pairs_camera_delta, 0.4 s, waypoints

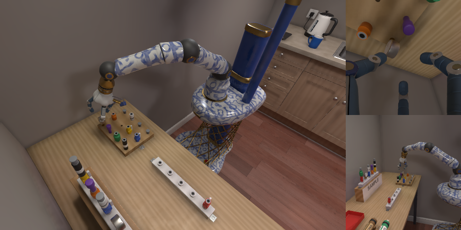R -350 -9 877, -40 66 64, -58 36 -73, 62, tips 0 -39 147, 34 20 147, -33 19 147. Base. Camera 1587, 7 -70 -71

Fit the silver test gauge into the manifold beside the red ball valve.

position x=-24 y=+0 z=+25 rotation rx=-0.6 ry=+1.3 rz=+2.1 grip=-1 thumb thumb_x=+0 thumb_y=+0 thumb_z=+0 index index_x=+0 index_y=+0 index_z=+0 middle middle_x=+0 middle_y=+0 middle_z=+0 | base forward=+0 left=+0 turn_left=+0.0
